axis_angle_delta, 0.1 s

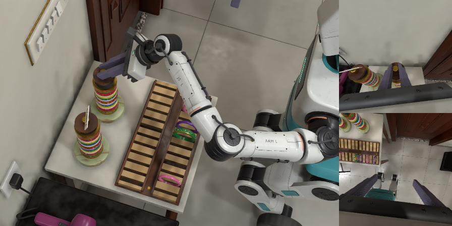R 408 -109 397, 0 0 -100, 0 -100 0, 128. L 719 231 244, 70 15 -69, 21 -98 0, 20. Base. Camera 337 941 1531, 10 -45 -89, -94 -33 6

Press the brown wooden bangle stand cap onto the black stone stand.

right position: 0.0 0.0 0.0
left position: 0.0 0.0 -0.6; gripper: 0.0
base: 0.0 0.0 0.0
